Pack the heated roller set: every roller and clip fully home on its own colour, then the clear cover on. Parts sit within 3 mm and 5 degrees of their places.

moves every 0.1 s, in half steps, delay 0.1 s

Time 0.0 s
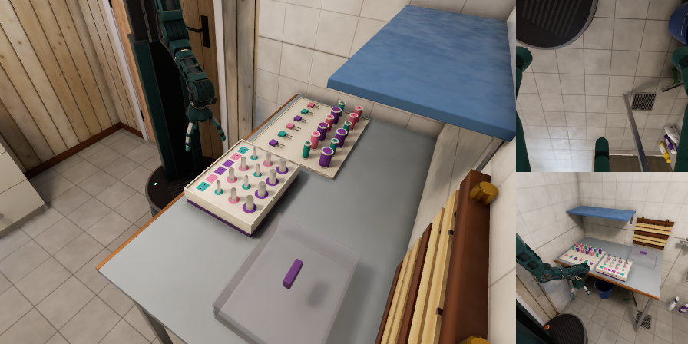C543 R450669477500600500550500413148t500416653i573542653m427542653e429585515

hold
R500506500
R500520500e500518500
R500534500e500536500
R500542500e499546502
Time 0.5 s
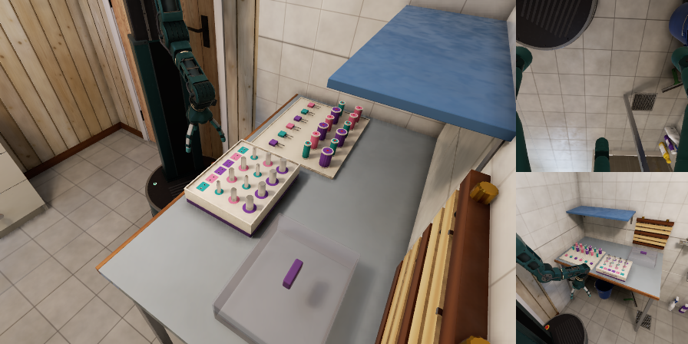C543 R450673478500600500550500413148t500416653i573542653m427542653e429588514

R500540500e499544502
R500528500e499534502
R500512500
hold
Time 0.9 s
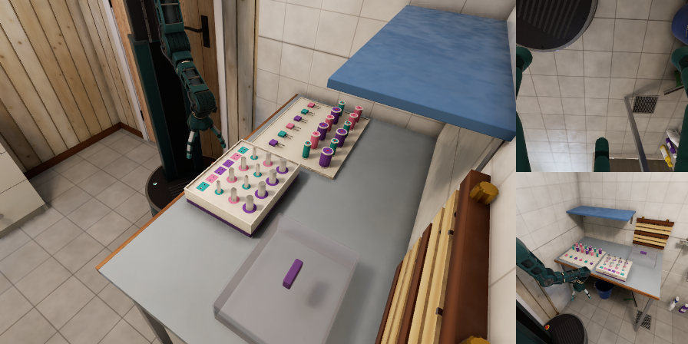C543 R450679477500600500550500413148t500416653i573542653m427542653e429595515

hold
hold
R500496500496500499500t500501500i499500500m501500500
R502492501491500494500t500507500i494497500m506497500
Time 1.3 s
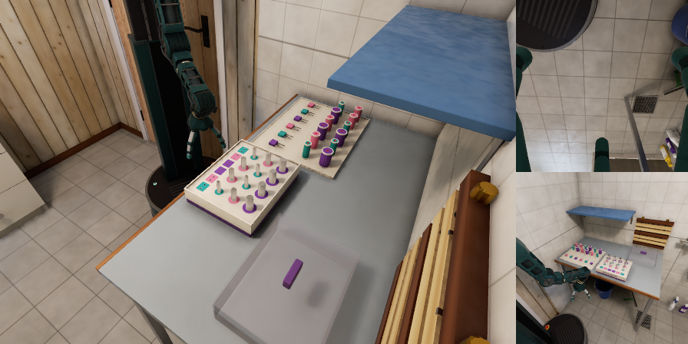C543 R450679477500600500550500413148t500416653i573542653m427542653e429595515

R506480502484504492500t500512500i490494500m510494500
R516466502476510491500t500511500i490494500m510494500
R537450504469522492500t500508500i491495500m509495500
R557442503467534496500t500505500i491495500m509495500
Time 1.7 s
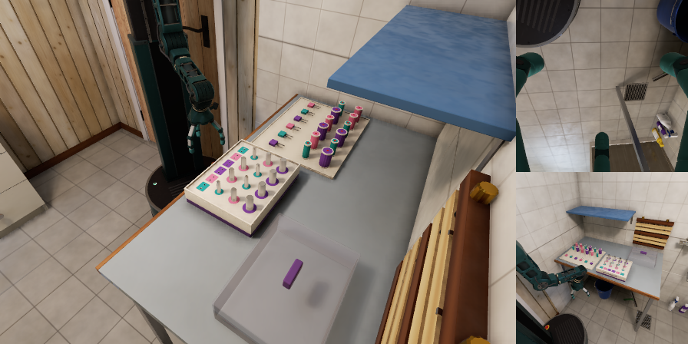C543 R452674477505599486545485412126t500428653i562536653m438536653e424597522

R565442500470546499500t500505500i491495500m509495500
R563448499473552498500t500506500i491495500m509495500
R556454498471554493500t500507500i491495500m509495500
R549460500469556486500t500508500i490494500m510494500
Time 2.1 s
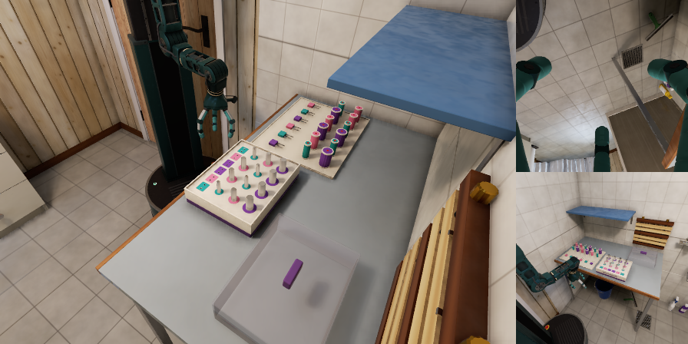C543 R467660476496592461509461408102t500437653i550529653m450529653e422597528

R542462502470558478500t500508500i490494500m510494500
R540462501474560473500t500508500i490494500m510494500
R539464500479558470500t500508500i490494500m510494500
R541464499483558467500t500508500i490494500m510494500
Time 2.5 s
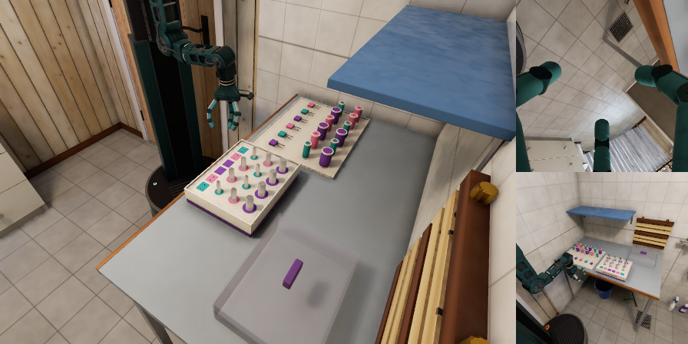C543 R475653476492585447469448421080t500446653i539523653m461523653e420597531

R539466498489558463500t500510500i495497500m505497500
R537466497494558461500t500512500i496498500m504498500
R535466499499556459500
R537466499502554456500t500506498i490494497m510494497
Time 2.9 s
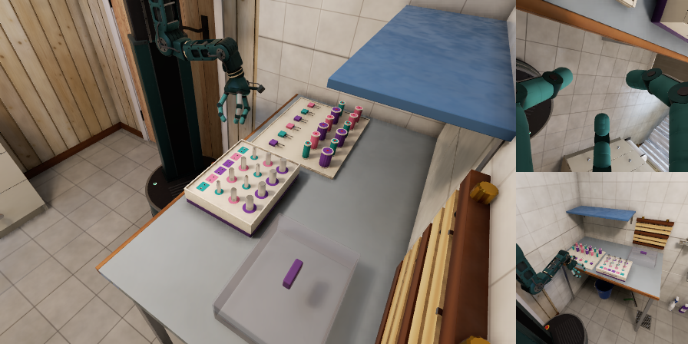C543 R484645476491583445423459451059t500460653i532518653m468518653e419597532

R537468497507552454500t500503500i499500500m501500500
R537468497510548452500t500503500
R538466496515546450500
R538468496518542449500t500501500i502501500m498501500
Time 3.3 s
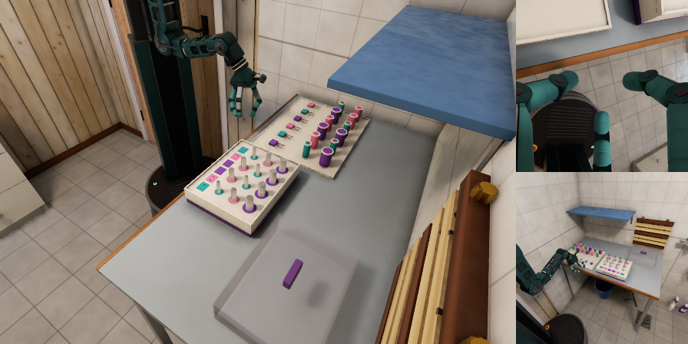C543 R491639476500587452403488478053t500464652i530517653m470517653e418597532

R541468494520540448500
R545470494523536447500
R550472494527532448500
R552478493528528451500
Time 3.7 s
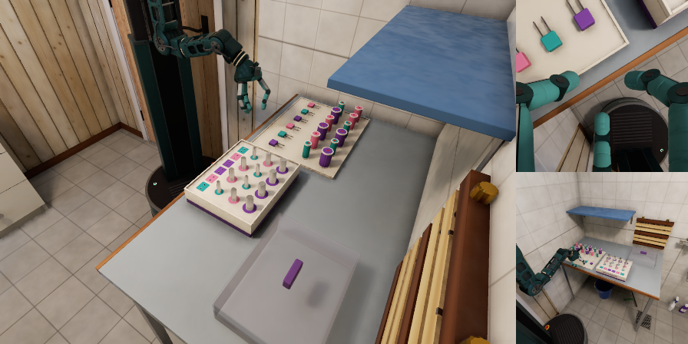C543 R501632475523590463404527507055t500464652i531518653m469518652e417597533

R556486490525522454500
R554498487522518459500
R551516486519512467500
R544530485514508475500
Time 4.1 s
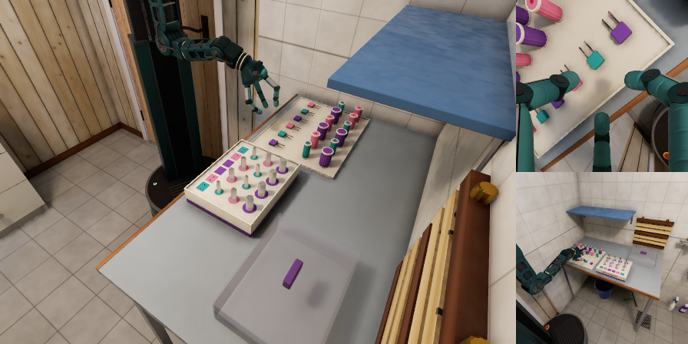C543 R515631472548584475421554530055t500464652i531518652m469518652e420597531

R536538486508506486500
R528538489
R520530493
R512518496
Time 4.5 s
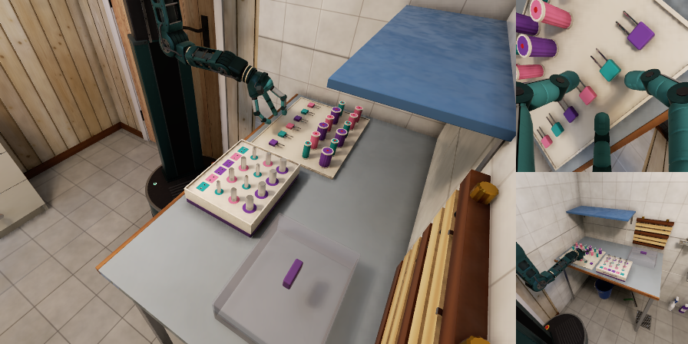C543 R521638470552582477425557534055t500464652i531518652m469518652e424597528

hold
R500502500
hold
hold
Rt500511500i494497500m506497500
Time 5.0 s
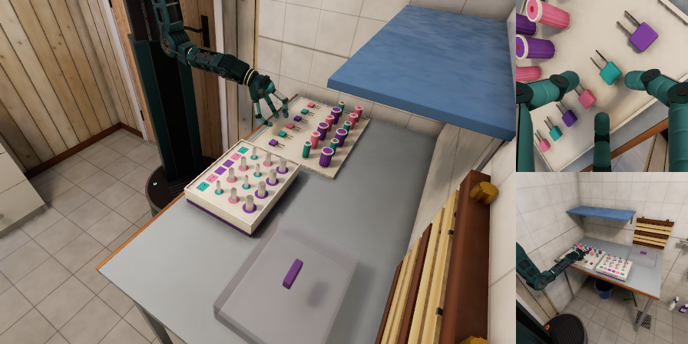C543 R522639470552582477425557534055t500464652i531518652m469518652e425597527

Rt500510502
Rt500520495
Rt500527486
Rt500526485
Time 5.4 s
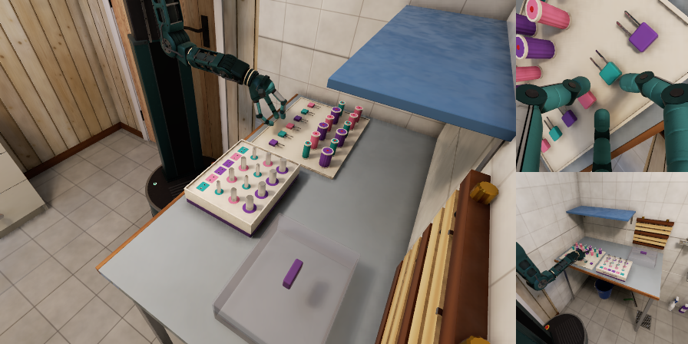C543 R522639470552582477425557534031t500487647i525515652m475515652e425597527

Rt500522484
Rt500517486
Rt500515487
Rt500513489
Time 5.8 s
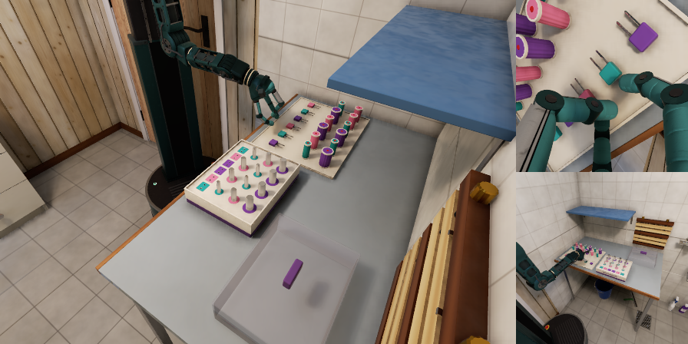C543 R522639470552582477425557534030t500511630i525515652m475515652e425597527

Rt500512483
Rt500511485
Rt500507490
R503502499t500503493
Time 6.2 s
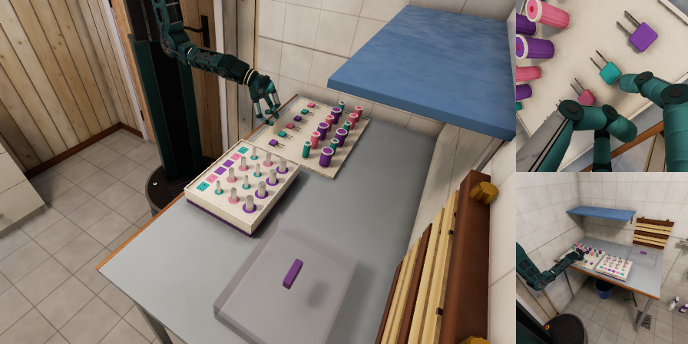C543 R522639470552582477425557534041t500528611i525515652m475515652e425597527

R509520493500502500500
R520538488t500500496
R525546486500502500500t500500496
R525542486t500500496
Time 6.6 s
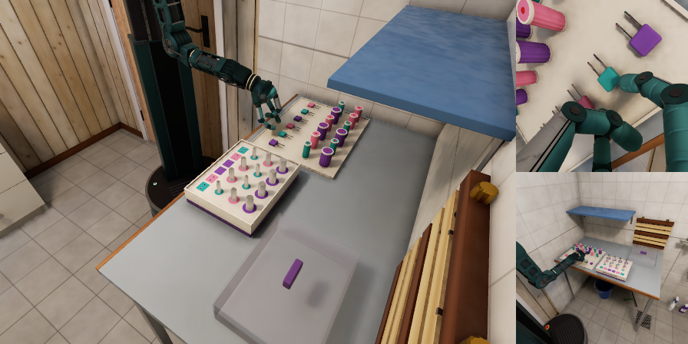C543 R524644468552582476426557534041t500528606i525515652m475515652e427597526

R519532490
R511520494
hold
R500502500t500500501
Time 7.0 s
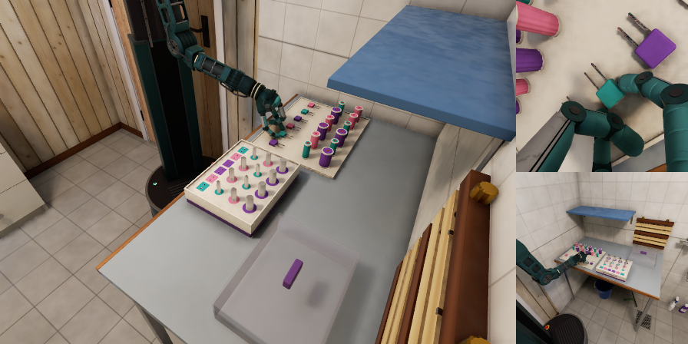C543 R528650466552582476426557535041t500528603i525515652m475515652e433596522

R500502500500502500500
R500502500t500501502
R500500500t500501502
Rt500501502
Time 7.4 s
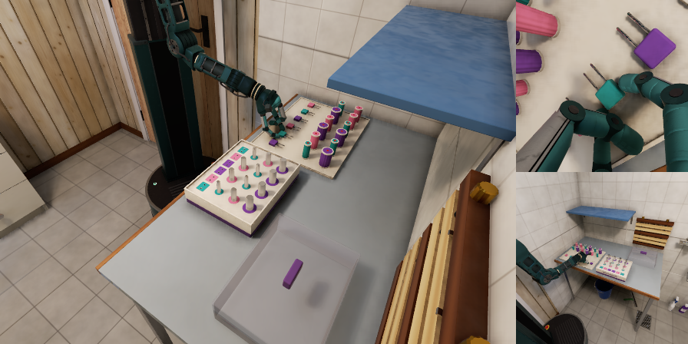C543 R528651466552582475426557535042t500529604i525515652m475515652e433596522

Rt500500502i492495501m508495501
Rt500500501i490494498m510494498
Ri489493497m511493497
Ri487492494m513492494
Ri486492493m514492493
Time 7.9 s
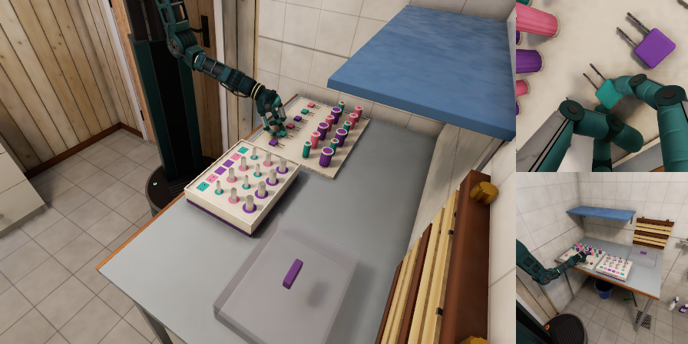C543 R528650466552582475426557535034t500530606i520512653m480512653e433596522

Ri486492493m514492493
hold
hold
hold
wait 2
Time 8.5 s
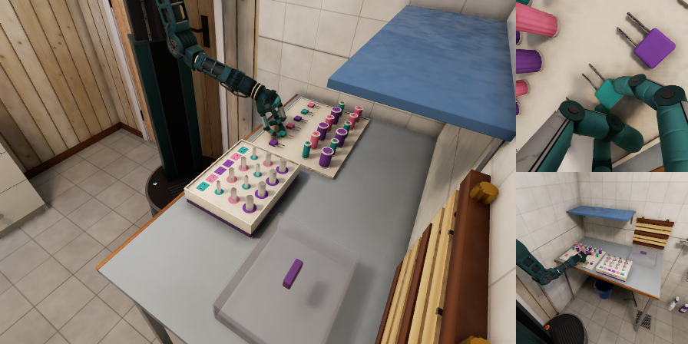C543 R528650466552582475426557535033t500530606i520511653m480511653e433596522

hold
R500494500
R500488500500498500500
R498472499497496501500
R492458493494492504500
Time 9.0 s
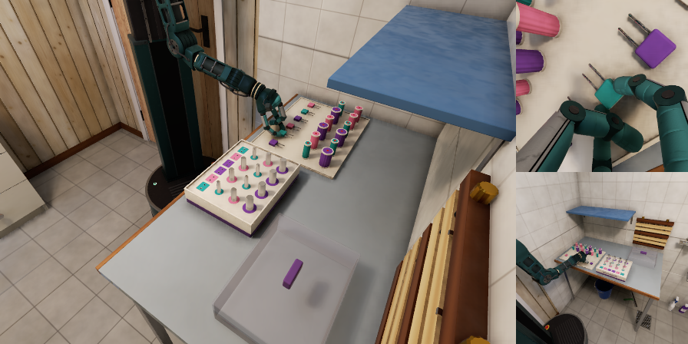C543 R528649466552582476426557535033t500530606i520511653m480511653e432596522

R481448477488486508500
R468448462480478512500
R455454446474468516500
R447462438467458519500
